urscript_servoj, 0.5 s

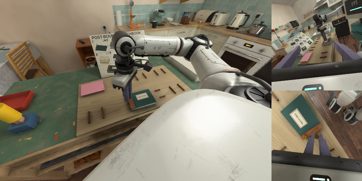R joints 87 59 -77 125 -85 99 -137, 364 -234 94, 0 1 -100, -39 92 0, 16. L joints 32 45 -4 91 133 -90 104, 439 196 251, -4 -100 -7, -96 6 -27, 128. Torso joints 344. Base. Head -45 46. Camera 127 -57 454, 49 -49 -72, -70 -71 0
servoj([1.5226, 1.0361, -1.3526, 2.1839, -1.4887, 1.7238, -2.3861]) # right
rq_move(222) # right
servoj([0.5573, 0.7805, -0.0672, 1.5959, 2.3138, -1.5782, 1.8212]) # left
rq_move(0) # left
set_torso([0.344])
set_base([0.000, 0.000, 0.0000])
set_head([-0.7787, 0.8044])

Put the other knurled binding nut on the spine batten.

servoj([1.5329, 1.0855, -1.3529, 2.2503, -1.4699, 1.7236, -2.8269]) # right
rq_move(255) # right
servoj([0.5548, 0.7799, -0.0671, 1.5955, 2.3128, -1.5783, 1.8188]) # left
set_torso([0.345])
set_base([0.000, 0.000, 0.0001])
set_head([-0.7763, 0.8042])
